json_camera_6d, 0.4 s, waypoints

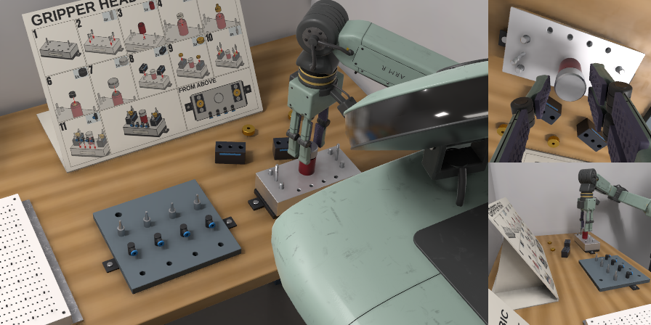R 117 -33 1448, -3 73 68, -70 47 -53, 40. Base. Camera 1070, 3 -73 -68
{"arm": {"position": [0.117, -0.033, 1.448], "rotation": [0.711, 0.494, -0.500, -0.703, 0.471, -0.533], "gripper": 0.040}, "base": [0.000, 0.000, 0.000]}

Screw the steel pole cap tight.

{"arm": {"position": [0.117, -0.033, 1.448], "rotation": [0.711, 0.494, -0.500, -0.703, 0.471, -0.533], "gripper": 0.000}, "base": [0.000, 0.000, 0.000]}
